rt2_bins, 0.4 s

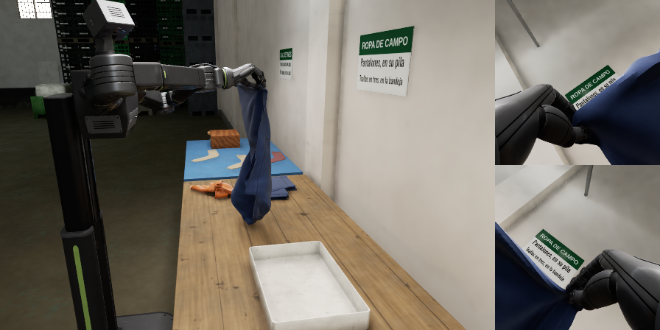R 573 -215 1407, 77 27 -58, 55 18 82, 0, tips 11 33 105, 19 41 105, 4 44 106, -11 38 103, -23 40 92. L 565 205 1389, 76 -28 -58, -57 14 -81, 0, tips 13 -30 105, 18 -42 105, 4 -42 106, -10 -39 102, -23 -40 91. Base. Camera 363 -1360 1470, 14 95 -28, 99 -15 -1

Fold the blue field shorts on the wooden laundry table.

0 127 127 125 129 126 131 255 128 128 128 128 128 128 128 128 128 128 128 128 128 128 128 130 131 133 133 125 124 255 128 128 128 128 128 128 128 128 128 128 128 128 128 128 128 128 128 128
